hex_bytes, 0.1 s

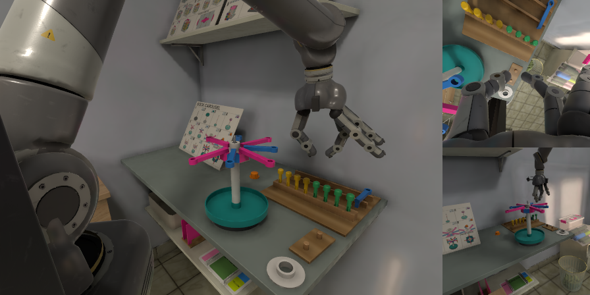R 250 207 557, 15 99 7, 87 -10 -49, 19, tips 0 -23 176, 30 125 157, 0 20 178, -30 122 159. Base. Camera 444, -1 33 94, 100 4 0

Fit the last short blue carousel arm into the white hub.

8C488F8F17ED83588FDEF800800800800800800800800800800800800800800800
